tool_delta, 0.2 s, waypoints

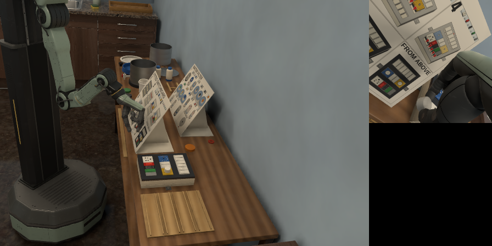R -143 788 1292, 7 93 -35, 99 -2 15, 9, tips 19 37 148, 21 75 150, 8 54 75, -13 52 67. Base. Camera 927, 6 49 87, 99 -12 0

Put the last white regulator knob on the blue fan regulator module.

R420529541495501487491t502518495i502481494m500500501r500500500 B500500501
